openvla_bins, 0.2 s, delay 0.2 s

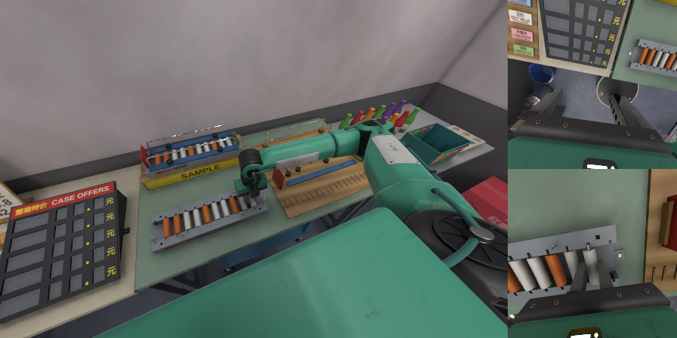R -11 117 676, -1 64 76, 93 -27 24, 20. L -494 159 260, 0 64 77, 93 -29 24, 110. Base. Head -22 50. Camera 1475, 0 -64 -77

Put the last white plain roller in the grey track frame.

128 128 128 128 128 128 29 128 128 128 128 128 128 255 128 128 128 128 128
